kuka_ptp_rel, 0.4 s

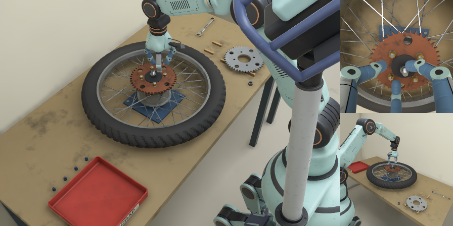R joints -4 25 81 -2 63 -64, 535 31 189, 0 -2 -100, 36 93 -2, 37, tips 0 -27 147, 23 13 147, -23 13 147. Torso joints 194. Base. Camera -168 777 1083, 44 -49 -75, -76 -66 -1

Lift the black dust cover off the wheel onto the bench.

PTP_REL {A1 -1.93, A2 2.61, A3 -3.95, A4 -0.37, A5 1.37, A6 2.26}
GRIP(36.7)
